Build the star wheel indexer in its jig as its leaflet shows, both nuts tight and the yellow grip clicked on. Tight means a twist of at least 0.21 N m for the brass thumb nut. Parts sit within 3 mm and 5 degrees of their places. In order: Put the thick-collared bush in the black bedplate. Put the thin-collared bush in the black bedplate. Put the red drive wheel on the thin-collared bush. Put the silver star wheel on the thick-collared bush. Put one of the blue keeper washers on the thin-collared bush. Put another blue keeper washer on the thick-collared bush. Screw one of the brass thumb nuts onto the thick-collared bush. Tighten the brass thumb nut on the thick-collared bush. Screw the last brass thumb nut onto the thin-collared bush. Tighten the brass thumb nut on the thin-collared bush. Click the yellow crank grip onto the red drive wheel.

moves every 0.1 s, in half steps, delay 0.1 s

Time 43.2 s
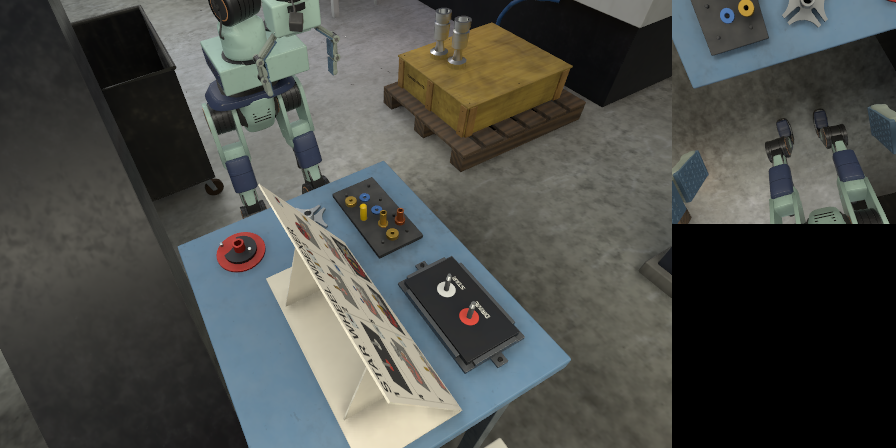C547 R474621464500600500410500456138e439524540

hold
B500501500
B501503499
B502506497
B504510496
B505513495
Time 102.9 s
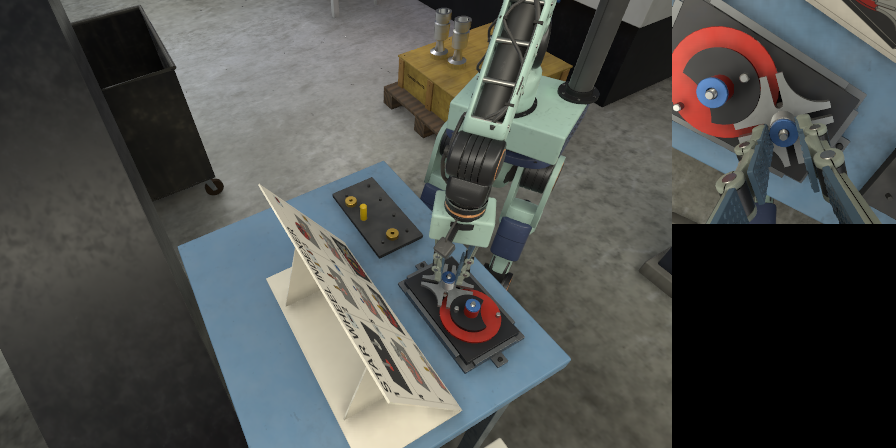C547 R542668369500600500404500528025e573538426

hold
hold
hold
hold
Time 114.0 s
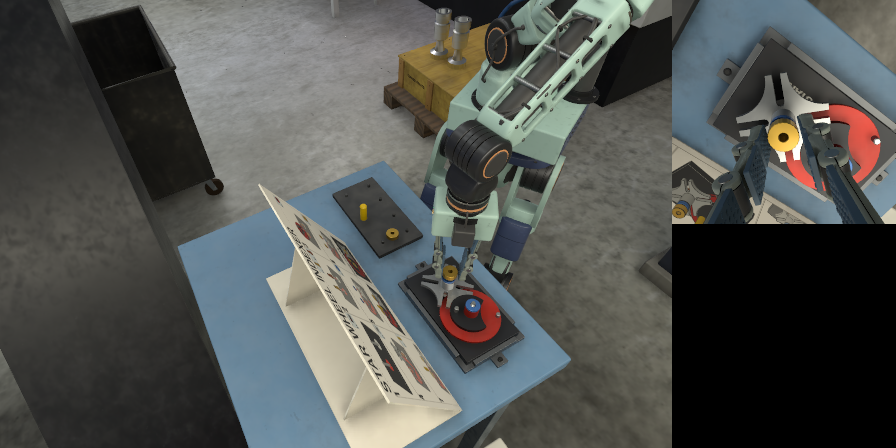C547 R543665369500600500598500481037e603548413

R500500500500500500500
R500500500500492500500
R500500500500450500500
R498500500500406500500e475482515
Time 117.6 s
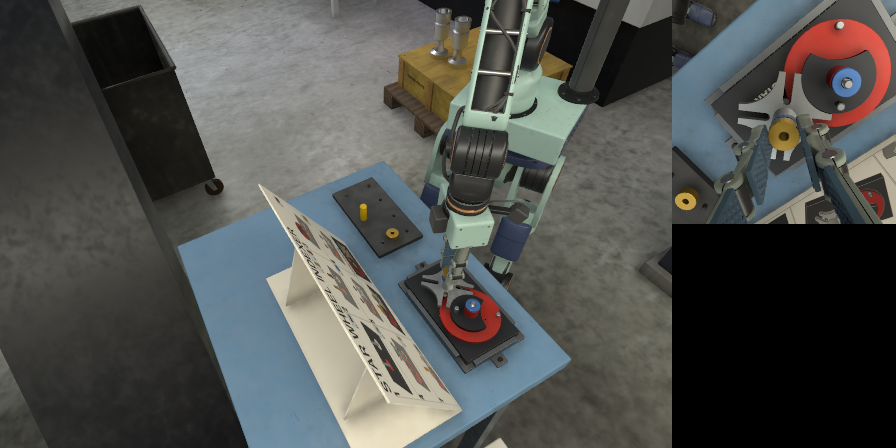C547 R543665369500600501486501401027e566537431

R500500500498618500500
R500500500500616500500
R500500500500618500500e534500485
R500500500500618500500
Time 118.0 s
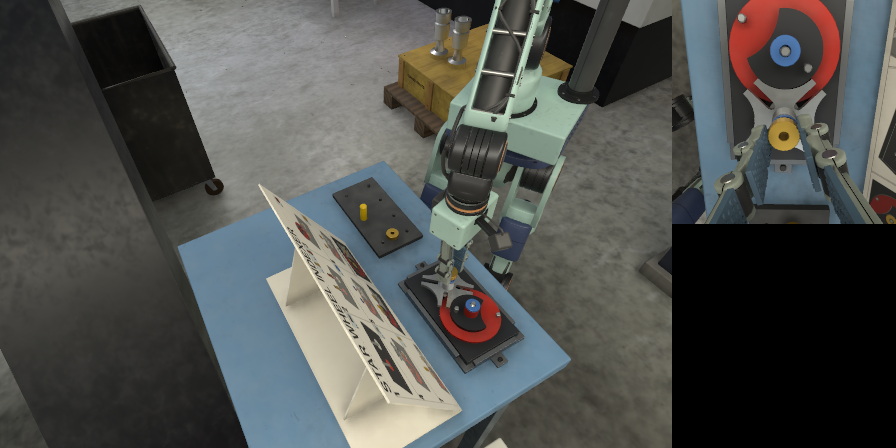C547 R542665369500600500414500449027e572537428

R500500500500618500500
R500500500500618500500
R500502500500618500500
R500502500500620500500
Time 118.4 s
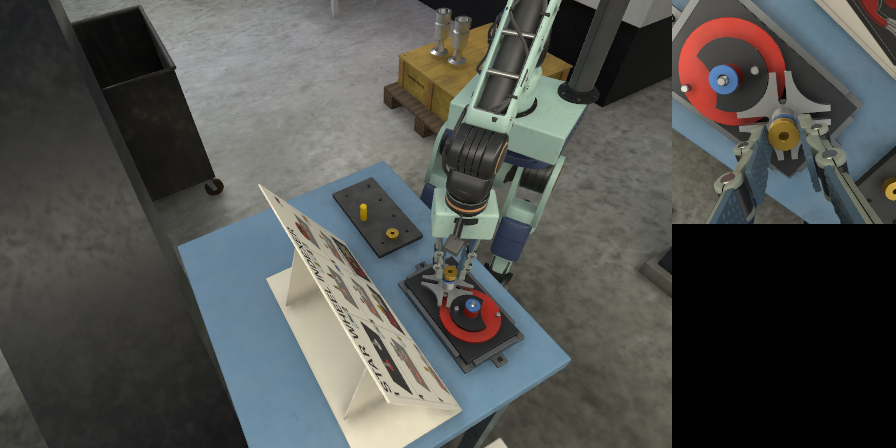C547 R543665369500600500406500535027e578537426

R500502500500618500500
R500502500500616500500e537510482
R500502500500616500500
R500502500500618500500
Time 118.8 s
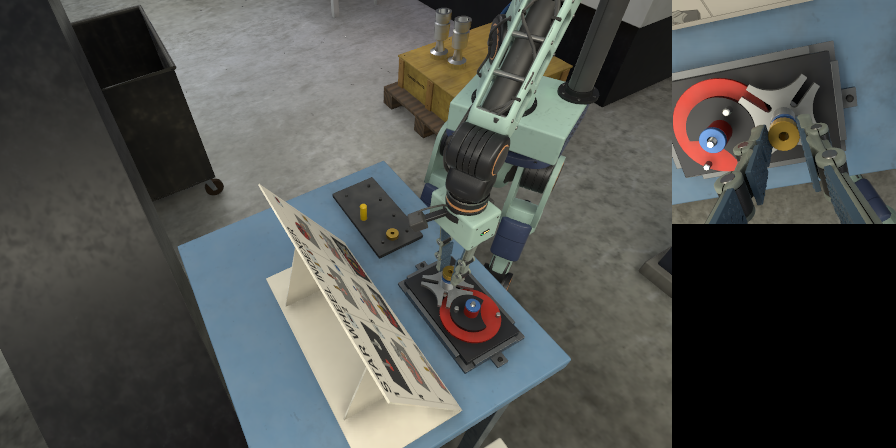C547 R542665369500600500468500595027e585539422

R500502500500618500500
R500502500500618500500
R500502500500616500500
R500502502500618500500
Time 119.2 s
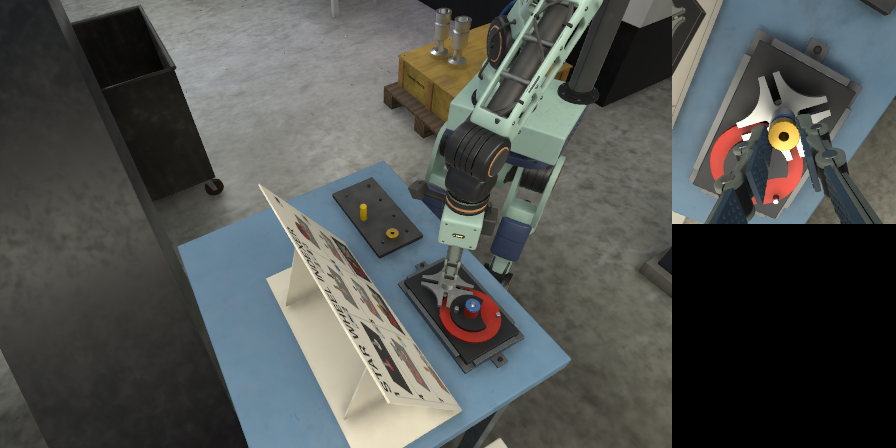C547 R542665369500600500554500584027e592542419

R500502502502618500500
R500502502502618500500e542524475
R502502502502618500500
R502502502502610500500
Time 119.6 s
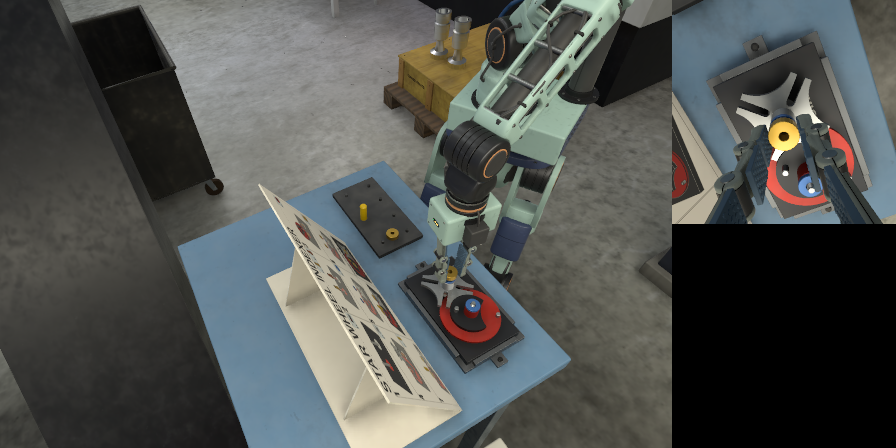C547 R542665369500600500599500510027e600546414

R502502502502566500500
R502502502502522500500
hold
hold
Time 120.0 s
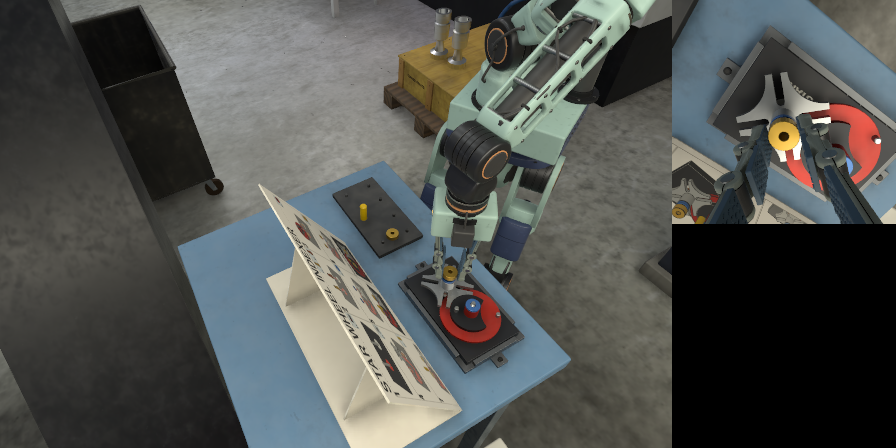C547 R542665369500600500598500480027e603548413

R502502502500500500510
hold
hold
hold
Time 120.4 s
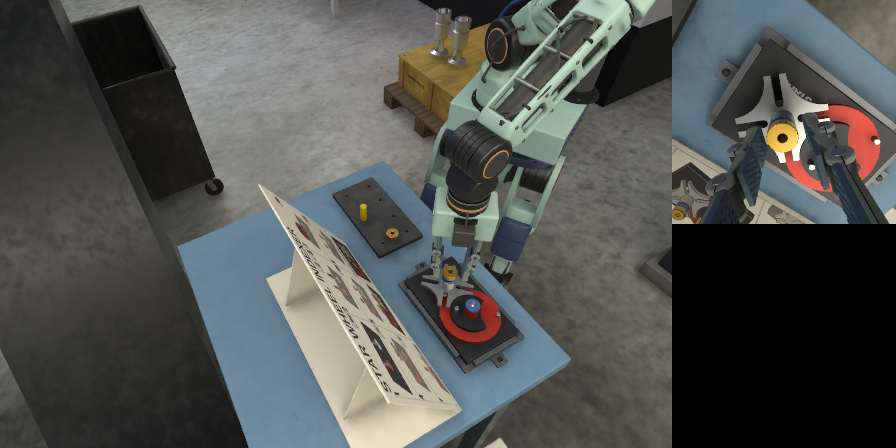C547 R543665369500600500598500480037e603548413

R498500500502490500500
R498500500500450500500
R500500500500406500500
R500498500500386500500
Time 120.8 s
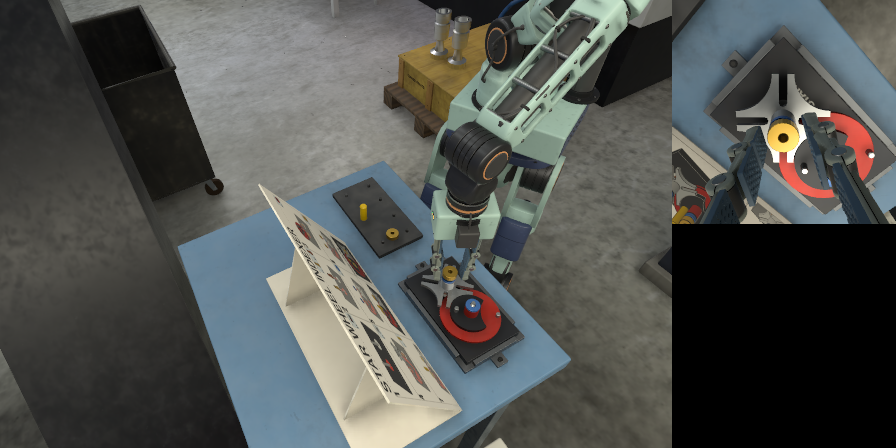C547 R542665369500600501599500517037e599546414

R500498498500382500500
R500500498500382500500e467482519
R500500500500382500500
R500500500500384500500
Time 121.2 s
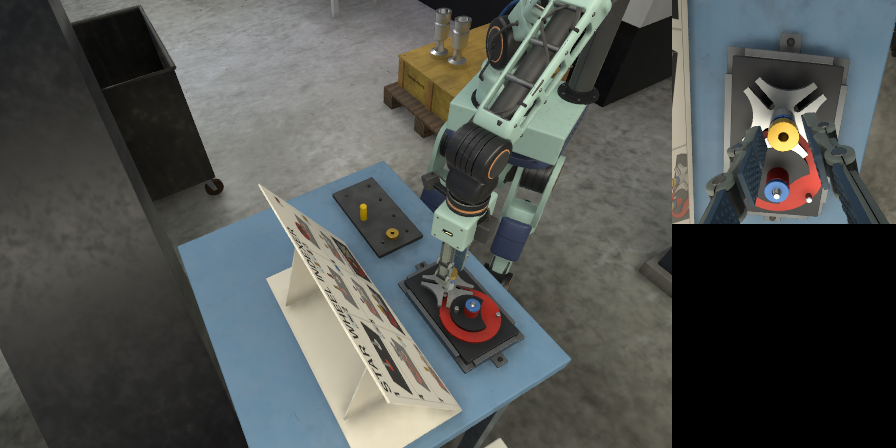C547 R543665369499600501549500587037e592542418

R500498500500382498500
R500498500500382498500
R500500500500384500500
R500500500500382500500e474492513
